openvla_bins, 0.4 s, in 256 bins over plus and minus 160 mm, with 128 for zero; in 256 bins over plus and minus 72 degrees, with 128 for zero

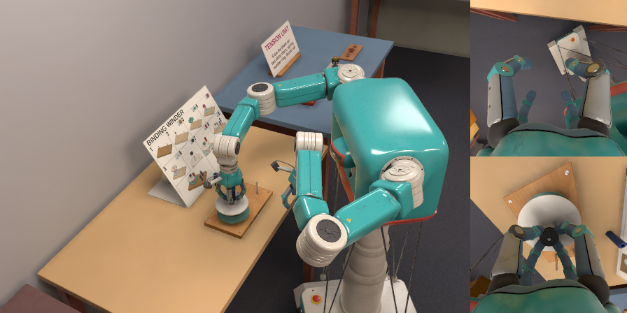R -10 136 1623, 7 78 62, 13 -63 77, 22, tips 0 -18 123, 21 0 123, 0 17 122, -16 0 122. L 193 132 1426, -1 76 65, -36 -61 71, 69, tips 0 41 123, 41 0 123, 0 -41 123, -41 0 123. Base. Camera 1216, -7 -78 -62

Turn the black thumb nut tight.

128 129 128 134 192 180 16 128 128 128 128 128 128 128 128 128 128 128 128 128 128 128 128 128 128 142 128 128 128 128 128 128 128 128 128 128 128 128 128 128 128
